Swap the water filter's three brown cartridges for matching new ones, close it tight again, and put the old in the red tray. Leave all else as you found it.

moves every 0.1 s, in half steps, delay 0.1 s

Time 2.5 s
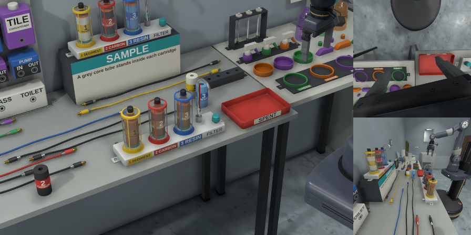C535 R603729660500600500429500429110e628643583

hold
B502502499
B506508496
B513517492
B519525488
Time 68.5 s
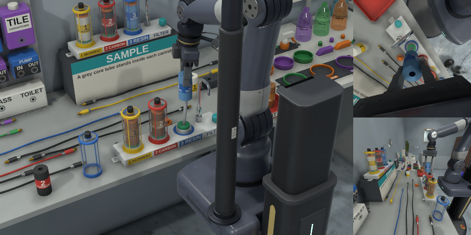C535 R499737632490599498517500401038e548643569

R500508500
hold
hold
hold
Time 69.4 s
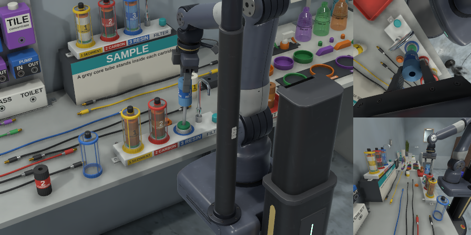C535 R499743632490600498517500401038e547643571

R494554499
R496556500
R497552498
R497544498
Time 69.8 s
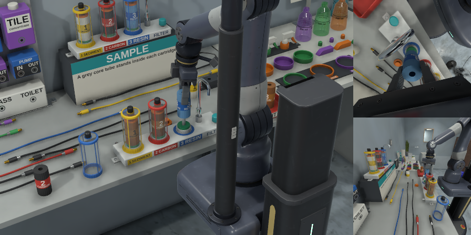C535 R498754632490600498517500401038e542643578

R498532499
R500518500
R503508499
hold
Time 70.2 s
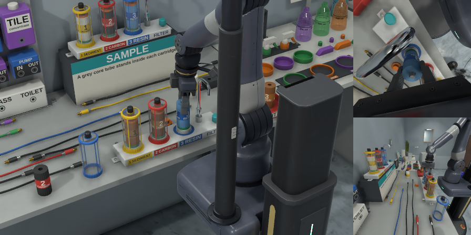C535 R497762632490600498517500401038e538643584

hold
R500500500
hold
hold
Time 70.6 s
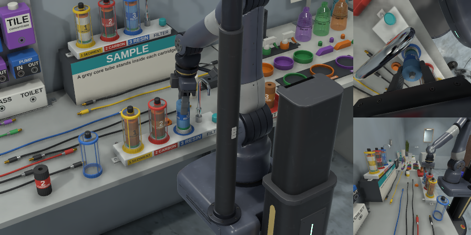C535 R497762632490600498517500401038e538643584

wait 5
R500500500500500500519
hold
hold
hold
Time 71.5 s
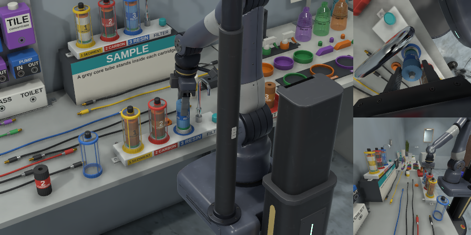C535 R497762632490600498517500401054e538643584

hold
R502488501
R503474499
R502446501500494500500
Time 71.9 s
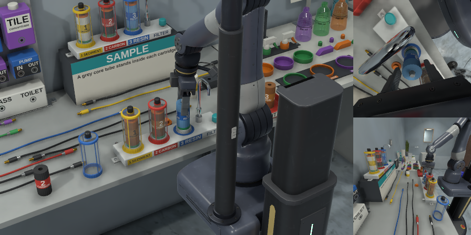C535 R497760632490600498517500401057e538643583

R499418506500486500496
R492418514499464497500
R484442523500438496493
R475478532501416494500
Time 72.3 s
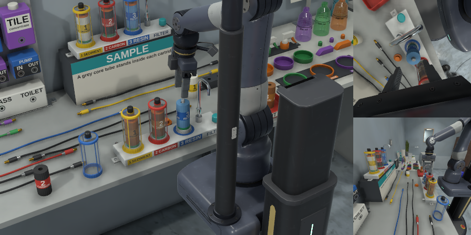C535 R496744634492600497536500407049e544643576

R471512539503400495495
R467532541505392496500
R466542543507390497497
R470560540506396499500
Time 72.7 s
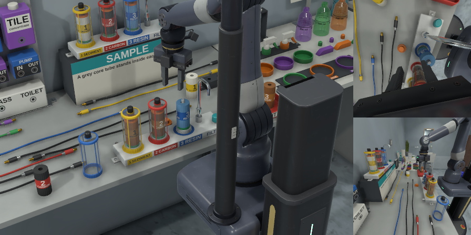C535 R489748642499600496591500458041e536643586

R472584537504404500500
R480600528506428501500
R488608516504458500500
R496590507502482501500
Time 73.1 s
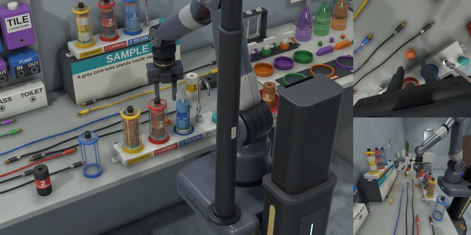C535 R484767649501600499598499519041e524648601

R499562502
R503534499
R503512499502500501500
hold
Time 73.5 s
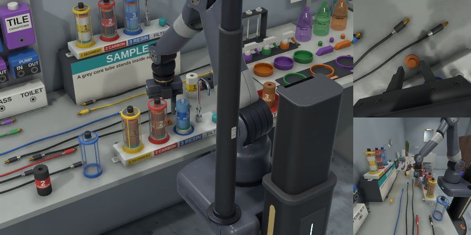C535 R484780650501600500597500524041e516653610

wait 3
R501498498
hold
hold
R501502498
R500512500
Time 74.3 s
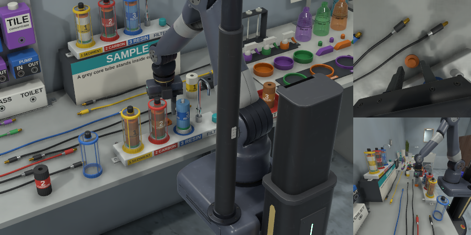C535 R484779649500600500597500524041e516652610

R500524500
R500530500
R500530500
R502518501
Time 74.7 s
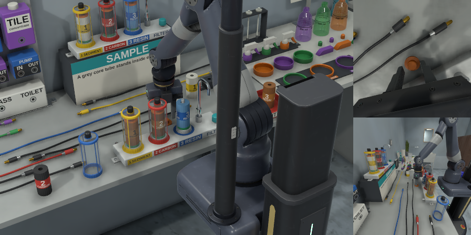C535 R483784649500600500597500524041e514655612

hold
hold
R501500498500500500460
R501500498
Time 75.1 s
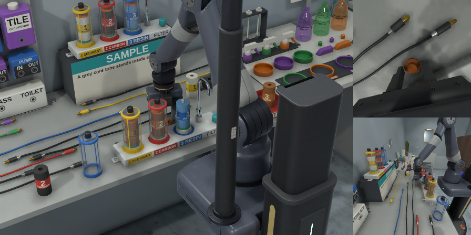C535 R483786650500600500597500524041e513656614

hold
hold
hold
hold
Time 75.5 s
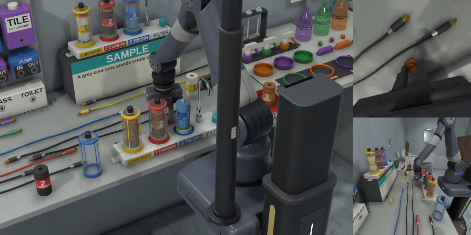C535 R483787650500600500597500524022e512656614

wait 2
R502480501
R503456499
R503422499
R503396495
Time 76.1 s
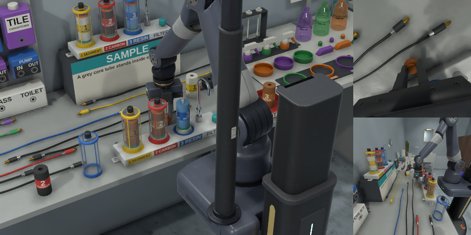C535 R483780650500600500597500524022e515654611

R511382486
R519382477
R532388463
R541394453499502502500
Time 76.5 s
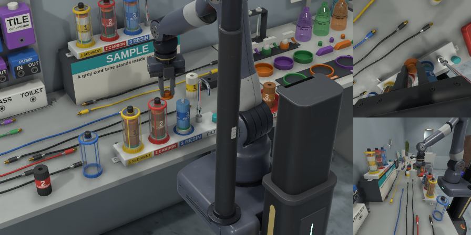C535 R486754646500600500597500524022e528645595

R548404445
R549414444
R537438455
R523462470
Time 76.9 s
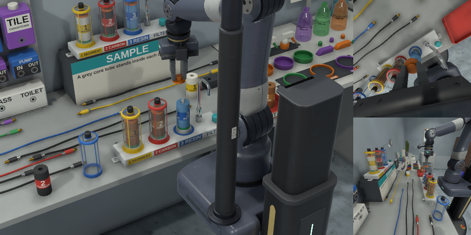C535 R496734634499600501597501523022e545643575

R511482486
hold
hold
hold
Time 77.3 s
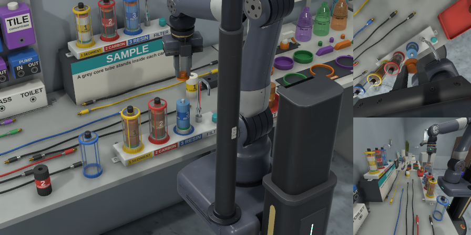C535 R498730632499600500597501523022e549643569

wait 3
R501500503
hold
R500500500
hold
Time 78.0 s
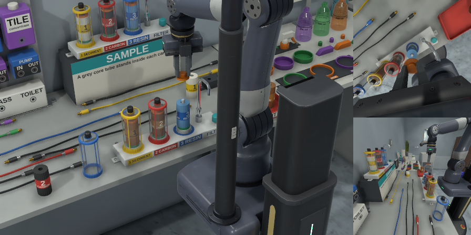C535 R498730632499600500597501523022e549643569

R500502500
R502512501
R502528501
R500552500
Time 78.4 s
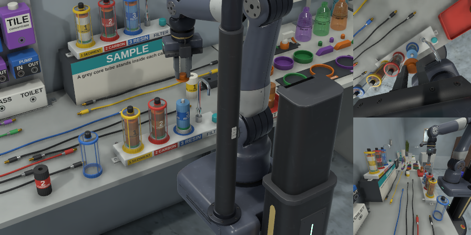C535 R498732632499600500597501523022e549643570

R500570500501500498500
R499572502
R501560503
R502542501
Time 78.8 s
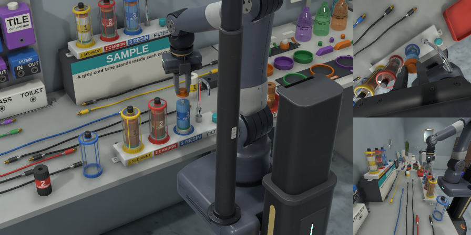C535 R498747632500600500597500523022e544643575

R503524499
R501516498
R503516499
R502520501
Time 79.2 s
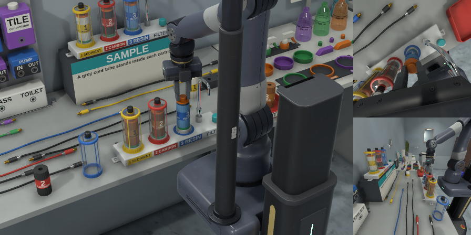C535 R498752632500600501597500523022e542642578

R502520501
hold
hold
R503508499
R503504499498500499518
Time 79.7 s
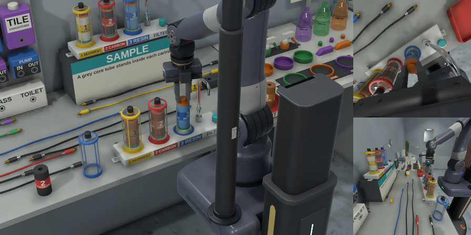C535 R498753632500600501597500523022e541642579

R503502499
hold
hold
R500498500
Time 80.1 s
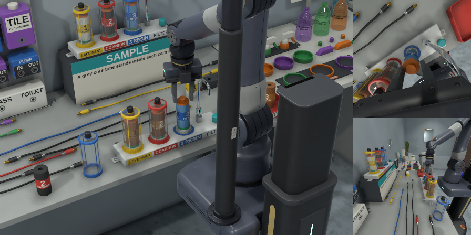C535 R498753632500600500597500523040e541643579

R500488500
R502472501
R502438501
R499410497
